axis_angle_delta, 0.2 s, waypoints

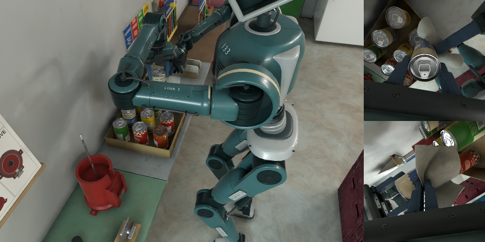R 363 -78 980, 17 97 -19, -34 -12 -93, 4. L 373 -35 1017, 1 1 -100, -87 -49 -2, 53. Base. Camera 50 829 1692, 19 -68 -71, -97 -24 -3

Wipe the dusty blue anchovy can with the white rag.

right position: 0.1 0.1 0.0; rotation: 0.58 -0.44 -0.68 0.2; gripper: 0.0
left position: 0.0 -0.2 -1.2; rotation: -0.23 -0.03 -0.97 3.1; gripper: 4.2
